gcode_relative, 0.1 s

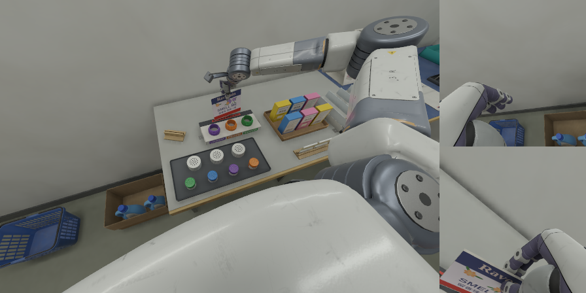R 602 -304 165, -1 -7 -100, 99 -14 0, 0, tips 15 39 124, 24 51 125, 7 53 125, -10 43 56, -22 42 51. L 420 306 451, 0 0 -100, -93 -36 0, 96, tips 15 12 123, 21 -106 124, 4 -106 125, -13 -107 122, -28 -104 102. Base. Head -26 57. Camera 113 -31 605, 49 -24 -84, -44 -90 0

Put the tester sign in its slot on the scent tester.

T1 G91 G1 X-0.3 Y0.7 Z-2.6 A-0.2 B-1.7 C-1.3 S0.0
